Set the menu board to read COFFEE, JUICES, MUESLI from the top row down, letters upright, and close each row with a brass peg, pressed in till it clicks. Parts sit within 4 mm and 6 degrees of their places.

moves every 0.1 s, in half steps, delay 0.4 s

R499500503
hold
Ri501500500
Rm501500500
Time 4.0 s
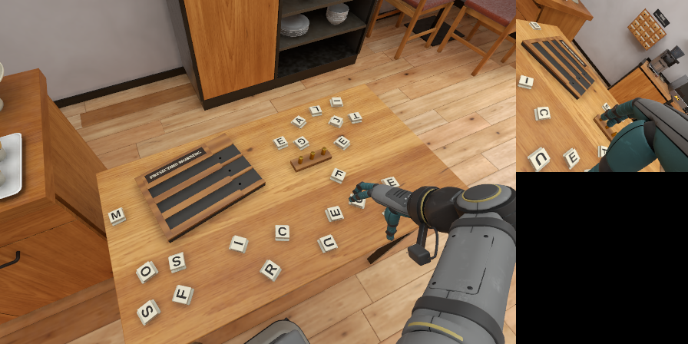C557 R552628308500600500448500586081t513490603i520589604m505590605e516574231

Ri502500500m502500500
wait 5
R500494500
R500480500e500482500
R500460500e500464500
R499444503e500448500
R499436503e500444500
R499438503e500444500
R500448500e500444500
R500466500e501454502
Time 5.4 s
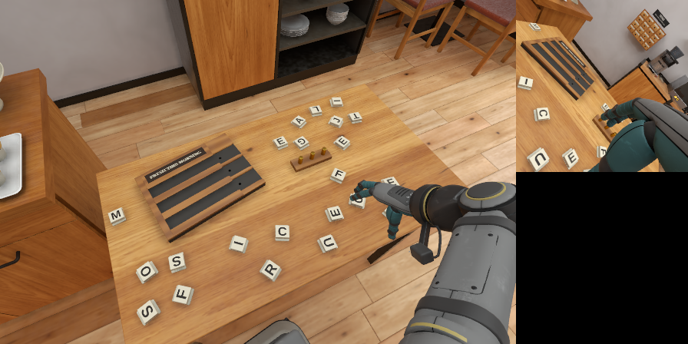C557 R552626308500600500448500586081t513490603i520589604m505590605e516572231

hold
R499496503
hold
hold
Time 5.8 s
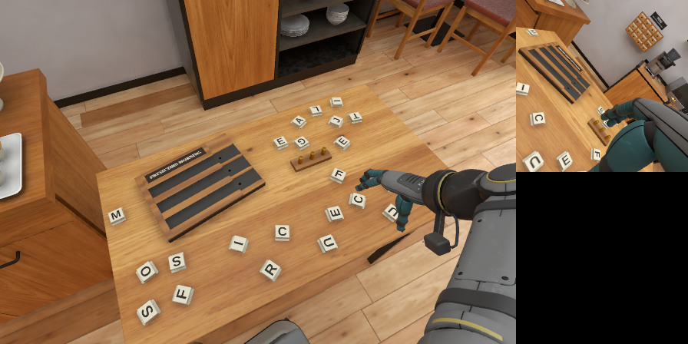C557 R552616308500600500448500586081t513490603i520589604m505590605e516563231

hold
hold
B503496499
B508487496
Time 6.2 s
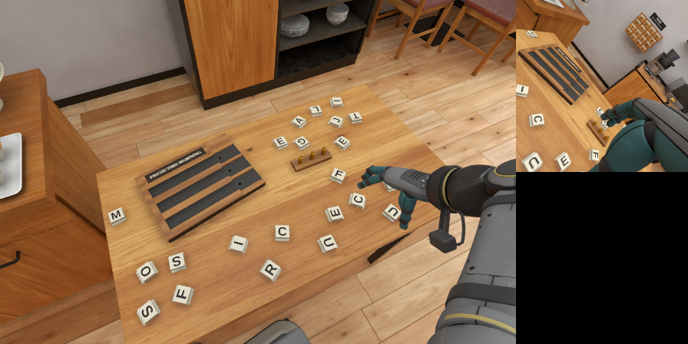C557 R552614308500600500448500586081t513490603i520589604m505590605e516559231

B515476493
B521465490
B526456488
B530449485
B533445484
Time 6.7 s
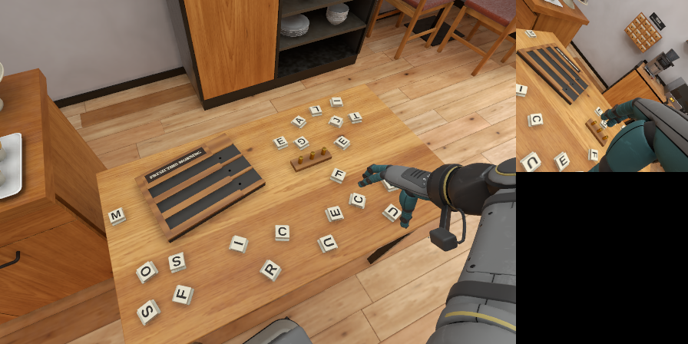C557 R553613310500600500449500586081t513490603i520589604m505590605e517559233

B535442483
B535442483
B533445484
B530450486
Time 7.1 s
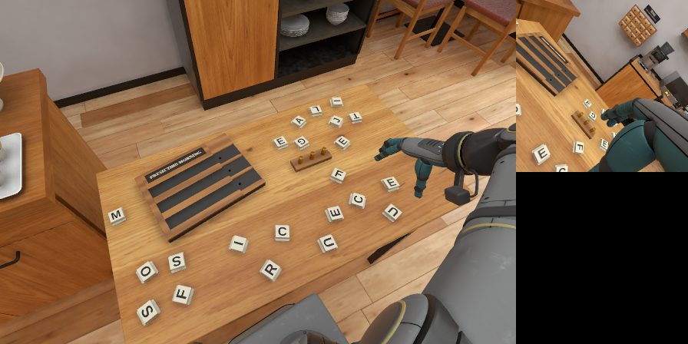C557 R566614326500600500451500587081t513490603i520589604m505590605e527559250

B525457488
B520467490
B514477493
B508488497
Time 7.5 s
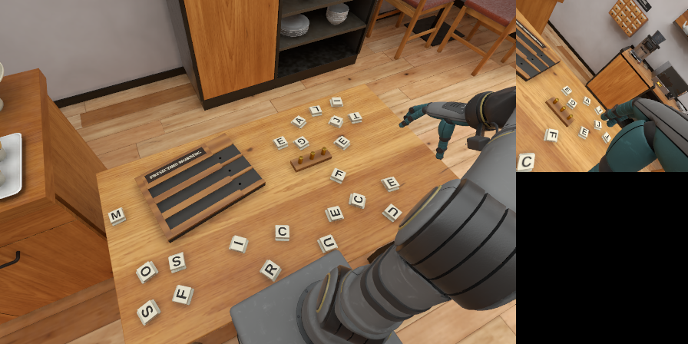C557 R585614348500600500456500590081t513490603i520589604m505590605e541559274

hold
hold
hold
hold
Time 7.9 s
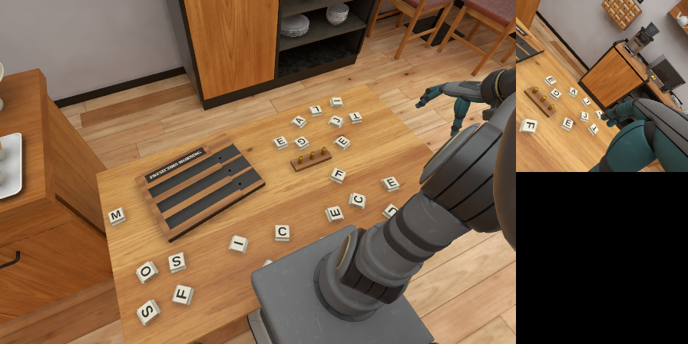C557 R597614362500600500458500591081t513490603i520589604m505590605e551559288

hold
R499506503500496500500
R492530502497488499500
R481570506495470497500
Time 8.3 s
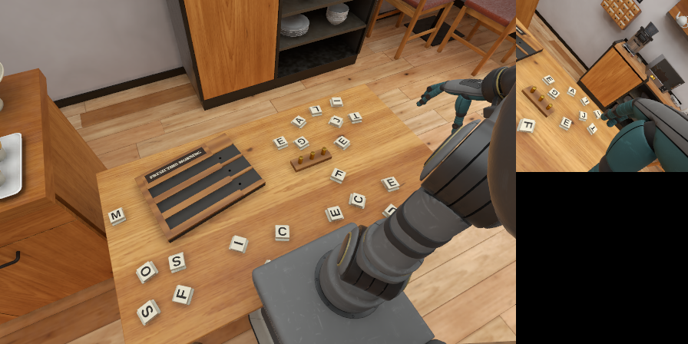C557 R597614362500600500458500591081t513490603i520589604m505590605e552559289

R466616505494452494500
R451654497494434496500
R436678483495422497500
R425684469498416501500
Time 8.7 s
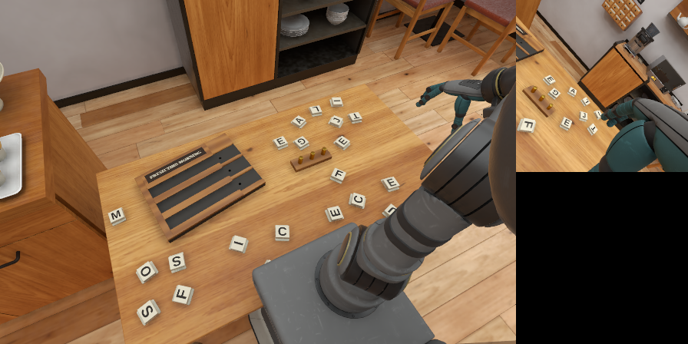C557 R597615362500600500457500590081t513490603i520589604m505590605e552559290

R420672459501420504500
R424644453504430505500
R438606457504446507500e512520551
R458566467504464505500
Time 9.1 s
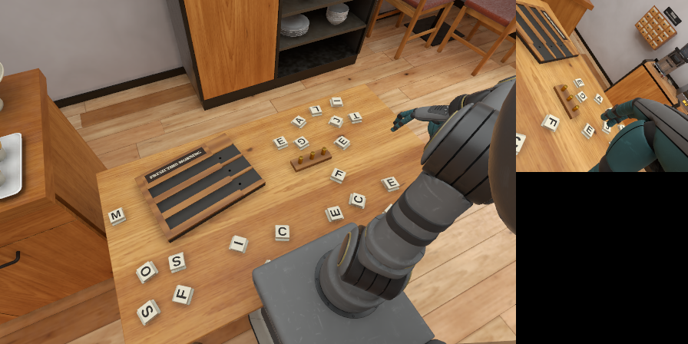C557 R591637361503600497431504572081t513490603i520589604m505590605e555561297

hold
R491512492
hold
hold
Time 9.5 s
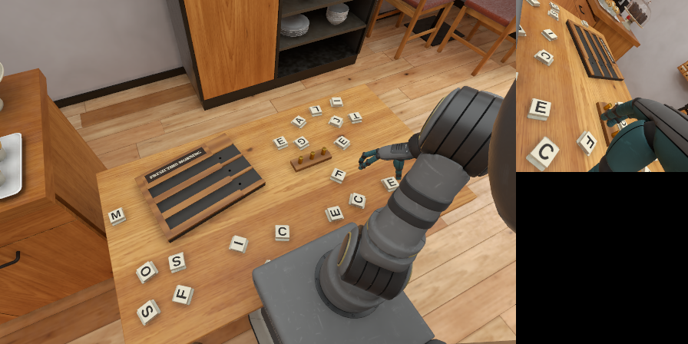C557 R579662355501600499408502539081t513490603i520589604m505590605e559564308

R501500502
Rt500501500i500497501m500499500
R501522502t500506501i500491501m500493500
R501552502498500501500t500511501i500486501m500488500
